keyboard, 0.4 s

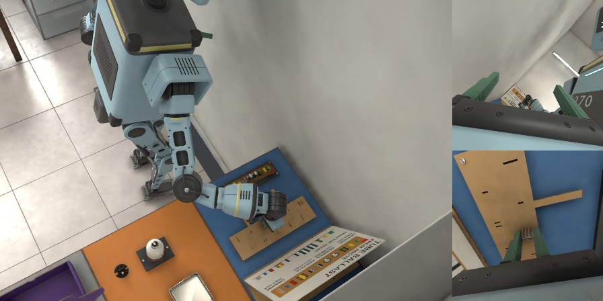R 355 1629 530, 0 100 0, -53 0 85, 22. L 74 1434 1255, 70 -49 -52, -71 -54 -45, 110. Base. Camera 2464, 11 88 45, 99 -13 0

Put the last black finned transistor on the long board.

R> r8 q1 x22
